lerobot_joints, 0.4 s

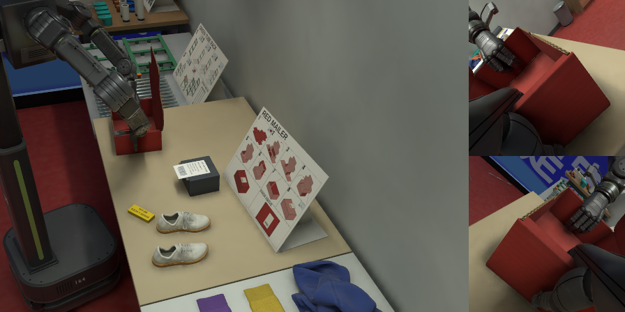R joints 39 71 -98 104 -75 13 111, 296 -264 29, 0 0 -100, 34 94 0, 3, tips 14 31 106, 17 46 101, 6 47 98, -14 46 98, -25 46 92. L joints 58 15 -109 73 103 -34 -69, 380 -44 18, 4 0 -100, 37 93 2, 12, tips 13 -22 105, 18 -47 103, 4 -48 104, -10 -45 102, -24 -46 91. Torso joints 873. Base. Camera -369 -1810 1241, 47 64 -60, 82 -57 4
{"right_j1.pos": 39.2, "right_j2.pos": 71.0, "right_j3.pos": -98.4, "right_j4.pos": 103.9, "right_j5.pos": -74.8, "right_j6.pos": 12.9, "right_j7.pos": 111.1, "right_grip.pos": 4, "right_thumb_x.pos": 14.0, "right_thumb_y.pos": 30.6, "right_thumb_z.pos": 105.9, "right_index_x.pos": 17.1, "right_index_y.pos": 46.3, "right_index_z.pos": 101.5, "right_middle_x.pos": 6.2, "right_middle_y.pos": 47.0, "right_middle_z.pos": 98.4, "right_ring_x.pos": -14.0, "right_ring_y.pos": 46.5, "right_ring_z.pos": 98.1, "right_little_x.pos": -25.0, "right_little_y.pos": 45.9, "right_little_z.pos": 92.1, "left_j1.pos": 57.5, "left_j2.pos": 14.6, "left_j3.pos": -108.6, "left_j4.pos": 73.0, "left_j5.pos": 102.9, "left_j6.pos": -34.3, "left_j7.pos": -69.3, "left_grip.pos": 15, "left_thumb_x.pos": 13.4, "left_thumb_y.pos": -22.5, "left_thumb_z.pos": 104.6, "left_index_x.pos": 17.7, "left_index_y.pos": -46.8, "left_index_z.pos": 103.5, "left_middle_x.pos": 3.7, "left_middle_y.pos": -47.9, "left_middle_z.pos": 104.0, "left_ring_x.pos": -10.3, "left_ring_y.pos": -44.7, "left_ring_z.pos": 102.1, "left_little_x.pos": -24.0, "left_little_y.pos": -46.3, "left_little_z.pos": 91.4, "t1.pos": 872.7, "forward.pos": 0.0, "left.pos": 0.0, "turn_left.pos": 0.0}

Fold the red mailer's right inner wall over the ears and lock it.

{"right_j1.pos": 35.0, "right_j2.pos": 69.5, "right_j3.pos": -95.0, "right_j4.pos": 100.7, "right_j5.pos": -68.3, "right_j6.pos": 12.4, "right_j7.pos": 103.6, "right_grip.pos": 0, "right_thumb_x.pos": 15.9, "right_thumb_y.pos": 67.0, "right_thumb_z.pos": 86.7, "right_index_x.pos": 16.7, "right_index_y.pos": 34.7, "right_index_z.pos": 95.4, "right_middle_x.pos": 3.9, "right_middle_y.pos": 35.4, "right_middle_z.pos": 91.0, "right_ring_x.pos": -11.2, "right_ring_y.pos": 39.3, "right_ring_z.pos": 94.3, "right_little_x.pos": -21.1, "right_little_y.pos": 39.5, "right_little_z.pos": 89.6, "left_j1.pos": 55.2, "left_j2.pos": 13.7, "left_j3.pos": -106.7, "left_j4.pos": 68.8, "left_j5.pos": 106.1, "left_j6.pos": -36.4, "left_j7.pos": -73.4, "left_grip.pos": 0, "left_thumb_x.pos": 13.9, "left_thumb_y.pos": -33.6, "left_thumb_z.pos": 101.5, "left_index_x.pos": 17.5, "left_index_y.pos": -47.2, "left_index_z.pos": 103.7, "left_middle_x.pos": 3.8, "left_middle_y.pos": -48.4, "left_middle_z.pos": 104.4, "left_ring_x.pos": -10.3, "left_ring_y.pos": -45.3, "left_ring_z.pos": 102.1, "left_little_x.pos": -23.1, "left_little_y.pos": -46.6, "left_little_z.pos": 91.4, "t1.pos": 870.8, "forward.pos": -0.1, "left.pos": 0.0, "turn_left.pos": 0.0}
